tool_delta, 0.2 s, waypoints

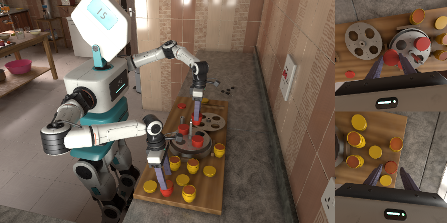R -15 726 688, 17 98 -4, -22 0 -98, 66. L 146 669 1077, -1 100 0, -22 0 -97, 57. Base. Camera 832, -1 51 86, 100 1 0

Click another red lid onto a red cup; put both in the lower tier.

R500500500500501500500 L519537500500502498490 B500500500
